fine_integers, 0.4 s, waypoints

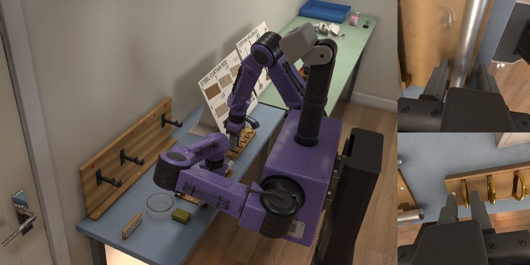R 355 -354 58, 0 0 -100, -7 -100 0, 24. L 346 -78 31, 0 0 -100, -100 5 0, 45. Base. Camera -23 1049 1073, 30 -78 -55, -92 -38 4
35526,-35408,5802,-31355,1108,9,2362,34588,-7762,3139,-21607,22787,62,4475,0,0,0

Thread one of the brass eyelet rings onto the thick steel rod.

35539,-35418,5786,-31354,1108,12,0,34580,-7769,3177,-21541,22900,53,0,3,-1,-2
